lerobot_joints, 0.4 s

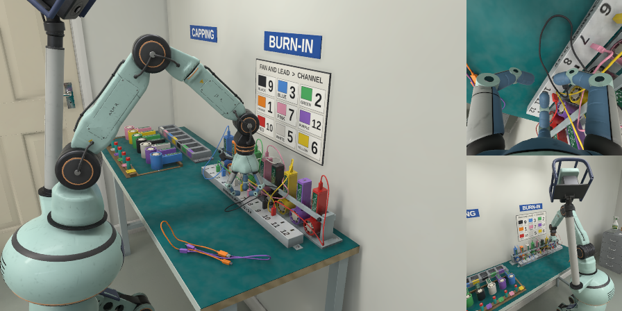R joints 14 21 104 3 45 -13, 447 -113 103, 0 0 -100, 100 -5 0, 34, tips 0 -26 132, 21 12 133, -22 13 133. Torso joints 208. Base. Camera -134 -1077 683, 45 81 -37, 87 -49 -1
{"j1.pos": 13.8, "j2.pos": 21.3, "j3.pos": 103.7, "j4.pos": 3.5, "j5.pos": 45.3, "j6.pos": -13.3, "grip.pos": 24, "thumb_x.pos": 0.0, "thumb_y.pos": -25.6, "thumb_z.pos": 132.4, "index_x.pos": 21.2, "index_y.pos": 12.3, "index_z.pos": 132.6, "middle_x.pos": -21.6, "middle_y.pos": 12.8, "middle_z.pos": 132.9, "t1.pos": 207.8, "forward.pos": 0.0, "left.pos": 0.0, "turn_left.pos": 0.0}

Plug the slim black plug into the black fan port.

{"j1.pos": 13.9, "j2.pos": 22.7, "j3.pos": 104.4, "j4.pos": 3.6, "j5.pos": 43.2, "j6.pos": -13.7, "grip.pos": 24, "thumb_x.pos": 0.0, "thumb_y.pos": -25.5, "thumb_z.pos": 132.4, "index_x.pos": 21.3, "index_y.pos": 12.4, "index_z.pos": 132.5, "middle_x.pos": -21.7, "middle_y.pos": 12.8, "middle_z.pos": 132.8, "t1.pos": 207.8, "forward.pos": 0.0, "left.pos": 0.0, "turn_left.pos": 0.0}
